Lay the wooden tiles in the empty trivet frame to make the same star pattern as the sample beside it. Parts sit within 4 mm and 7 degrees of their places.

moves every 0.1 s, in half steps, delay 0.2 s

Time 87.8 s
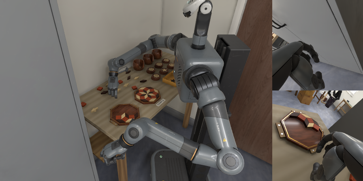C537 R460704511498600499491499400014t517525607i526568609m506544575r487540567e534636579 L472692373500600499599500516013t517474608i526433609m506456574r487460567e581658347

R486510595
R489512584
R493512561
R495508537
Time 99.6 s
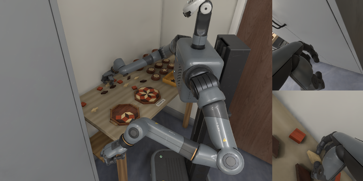C537 R441716559500600500410500544008t517528607i525562609m506544572r487540564e550657574 L472692373500600499599500516013t517474608i526433609m506456574r487460567e581658347

R498490501t501507498i499492497m500500497r500500497
R501476497500498500500t501508497i499492496m500500497
R505456479500488500500
R510448456500476500500t501509496i499491495m500500497r500501498
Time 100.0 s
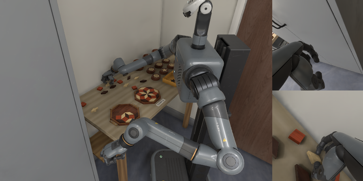C537 R441713559500600500410500543008t517528608i525561610m506544567r487541559e550656575 L472692373500600499599500516013t517474608i526433609m506456574r487460567e581658347

R513460429500470500500e500480512
R518478408500468500500e495492503
R517492399500466500500m500501499r500501499e494502497
R519498398500466500500
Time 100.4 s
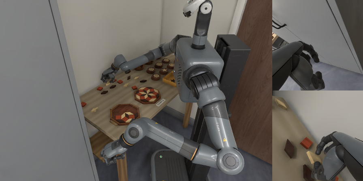C537 R443705547500600500404500527008t517528608i525561610m506544564r487541558e551653577 L472692373500600499599500516013t517474608i526433609m506456574r487460567e581658347

R519498398498466501500
R519498398497466499500
R521500397499466498500
R519500398500466500500
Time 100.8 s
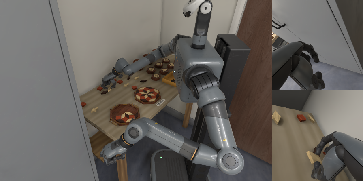C537 R448705522500600500400500498008t517528608i525561610m506545564r487542557e548655574 L472692373500600499599500516013t517474608i526433609m506456574r487460567e581658347

R518500401500466500500
R520498400497466499500e465510478
R520498400497466499500e463510475
R520500400500466500500e462514468
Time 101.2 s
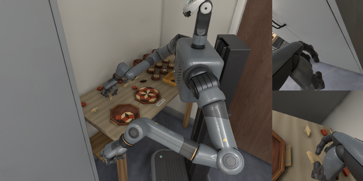C537 R452705500500600500404500473008t517528608i525561610m506545564r487542557e541658570 L472692373500600499599500516013t517474608i526433609m506456574r487460567e581658347

R519504398500466500500e459514463
R518508401498468501500
R518512408497470499500
R516516418499472498500
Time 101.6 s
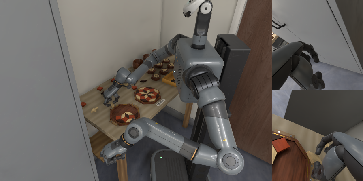C537 R456705481500600500412500452008t517528608i525561610m506545564r487542557e535661564 L472692373500600499599500516013t517474608i526433609m506456574r487460567e581658347

R511514441500480500500
R507510464498488501500
R505506484498494501500
hold
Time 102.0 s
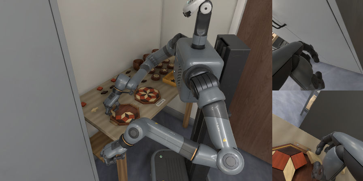C537 R459708465500600500422500437008t517528608i525561610m506545564r487542557e528663556 L472692373500600499599500516013t517474608i526433609m506456574r487460567e581658347

hold
hold
R497504504499502498500
R497508504
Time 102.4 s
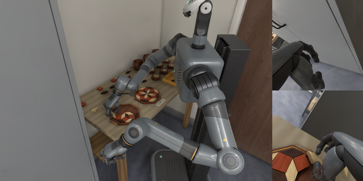C537 R459709464500600500423500436008t517528608i525561610m506545564r487542557e527664555 L472692373500600499599500516013t517474608i526433609m506456574r487460567e581658347

R499510503499502498500
R501512502
R503510501
R504506500
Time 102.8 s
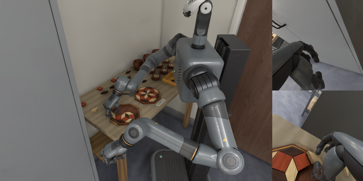C537 R459711465501600499422500437008t517528608i525561610m506545564r487542557e528664555 L472692373500600499599500516013t517474608i526433609m506456574r487460567e581658347

R504508500
R502510499
hold
R501502497
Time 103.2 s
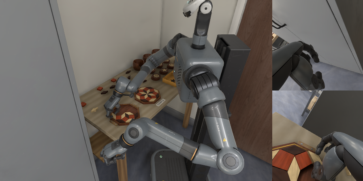C537 R459713465501600499422500437008t517528608i525561610m506545564r487542557e529665555 L472692373500600499599500516013t517474608i526433609m506456574r487460567e581658347

hold
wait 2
Rt501504499i500495498
Rt499500500i500499500
Rt500499500i500501500
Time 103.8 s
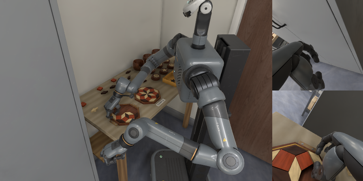C537 R460713464501600499422500437008t517528608i525561610m506545564r487542557e529665554 L472692373500600499599500516013t517474608i526433609m506456574r487460567e581658347

Rt500498500i500502500
Rt500497500i500503500
Rt500498500i500505500m500499505r500499504
Rt500500499i500504499m500500506r500498506
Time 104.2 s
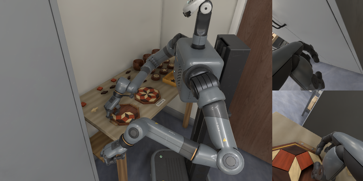C537 R460713464501600499422500437011t517527608i525562610m506545564r487542557e529665554 L472692373500600499599500516013t517474608i526433609m506456574r487460567e581658347

Rm500500506r500498507
Rt501501500m500500506r500499505
Rm500499505r500500504
hold
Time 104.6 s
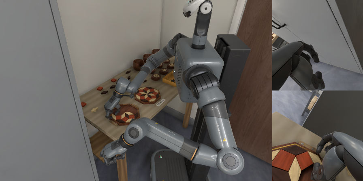C537 R460713464501600499422500437013t517526607i526567609m506544570r487540564e529665554 L472692373500600499599500516013t517474608i526433609m506456574r487460567e581658347

hold
R500486500m500500501
R495472503t500497500i500503500
R473460517t500493501i501507500
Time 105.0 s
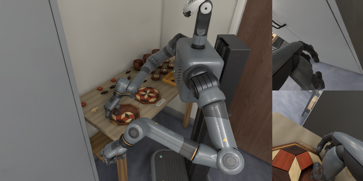C537 R460713464501600499422500437012t517526608i526567609m506543574r487540567e529665555 L472692373500600499599500516013t517474608i526433609m506456574r487460567e581658347

R448458531500498500500
R424472544500496500500t500496500
R410488552500496500500i500501500
R406496557500496500500
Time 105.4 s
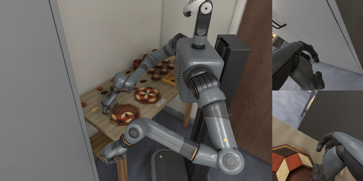C537 R452705469501600499423500436022t517520609i526573609m506544575r487540567e524659557 L472692373500600499599500516013t517474608i526433609m506456574r487460567e581658347

R407498556
R407500556499498503500
R407500556499496503500
R406502557501496502500
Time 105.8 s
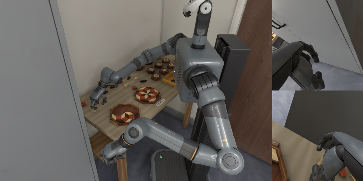C537 R434704479501600499424501435022t517520608i526574609m506544575r487540567e518654556 L472692373500600499599500516013t517474608i526433609m506456574r487460567e581658347

R407504556
R413508553501498502500
R420512546501498502500
R443512534501498502500
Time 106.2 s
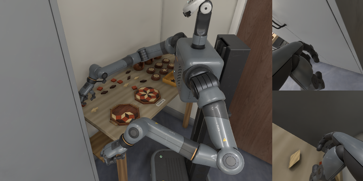C537 R412705493501600499426500433022t517520608i526574609m506544575r487540567e507647547 L472692373500600499599500516013t517474608i526433609m506456574r487460567e581658347

R467510523
R484506513
hold
hold
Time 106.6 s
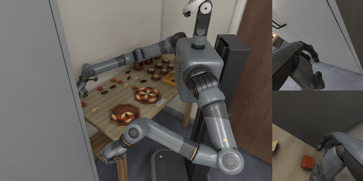C537 R401707499500600499427500432022t517520608i526574609m506544575r487540567e502644539 L472692373500600499599500516013t517474608i526433609m506456574r487460567e581658347

hold
R504506498
R506514494
R510528492
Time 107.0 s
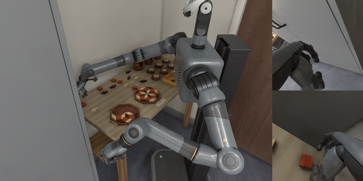C537 R401707499500600499427499432022t517520608i526574609m506544575r487540567e502645539 L472692373500600499599500516013t517474608i526433609m506456574r487460567e581658347

R510536492501500502500
R507532496
R502522499
R500512500
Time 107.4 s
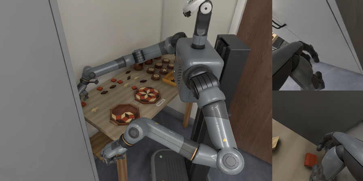C537 R402713498499600500427499432022t517520608i526574609m506544575r487540567e503647538 L472692373500600499599500516013t517474608i526433609m506456574r487460567e581658347

hold
hold
Rt500503500i500497500
Rt500505500i500495500
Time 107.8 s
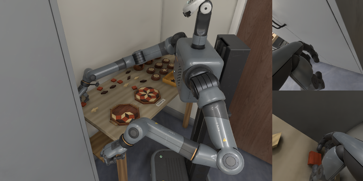C537 R402716498499600500427499432022t517520608i526574609m506544575r487540567e503648537 L472692373500600499599500516013t517474608i526433609m506456574r487460567e581658347

hold
Ri500495500
Ri500495500
Rt500499499i500498499
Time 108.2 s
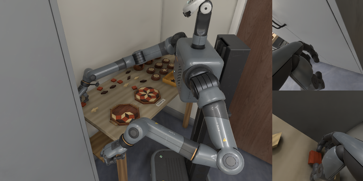C537 R402716498499600500427499432016t517524608i526569609m506544575r487540567e503648537 L472692373500600499599500516013t517474608i526433609m506456574r487460567e581658347

Rt501503498i500496498m500500497r500500498
Rr500500497
Rt501507498i500494498m500500497
Rt500507498m500500497r500500497
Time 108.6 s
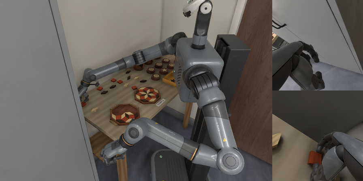C537 R402716498499600500427499432016t517523608i526567609m506544573r487540566e503648537 L472692373500600499599500516013t517474608i526433609m506456574r487460567e581658347

Rt500507498i499492498m500500497r500500497
Rt500508498i499492497m500500497r500500497
Rm500500497r500500497
R500498500
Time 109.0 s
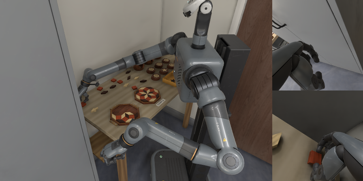C537 R402716498499600500427499432015t517524608i526567609m506544569r487540562e503648537 L472692373500600499599500516013t517474608i526433609m506456574r487460567e581658347

R500488500m500500497r500501497e496490509
R504472500
R525454495500502500500
R552448487m500501498r500501499
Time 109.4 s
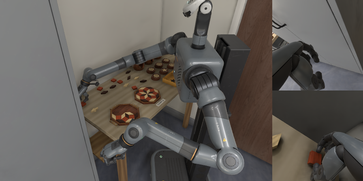C537 R403713498499600500427499432015t517524608i526567609m506544566r487541558e503646540 L472692373500600499599500516013t517474608i526433609m506456574r487460567e581658347

R581462481500504500500
R598482475
R608496472499504498500
R608500472499504498500
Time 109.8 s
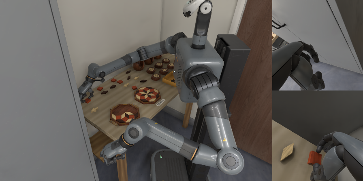C537 R418705494499600501425499434016t517524608i526567609m506545564r487542557e513648555 L472692373500600499599500516013t517474608i526433609m506456574r487460567e581658347

R608502472499504498500
R605500472500504500500
R605500472500504500500
R606500473499504498500
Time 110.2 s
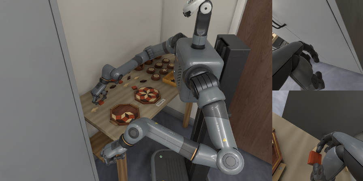C537 R441705488499600501423499436016t517524608i526567609m506545564r487542557e526653565 L472692373500600499599500516013t517474608i526433609m506456574r487460567e581658347

R606500473499504498500
R605500472500504500500
R605504472502504499500e548516512
R605508474
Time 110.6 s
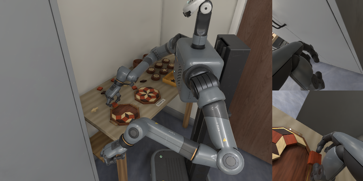C537 R464705482498600500421499439016t517524608i526567609m506545564r487542557e539657569 L472692373500600499599500516013t517474608i526433609m506456574r487460567e581658347

R598514475499504498500
R588518477
R564516483500502500500
R540512489
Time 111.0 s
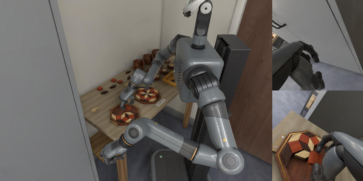C537 R484707477499600500419499441016t517524608i526567609m506545564r487542557e547661570 L472692373500600499599500516013t517474608i526433609m506456574r487460567e581658347

R518508495
hold
hold
hold
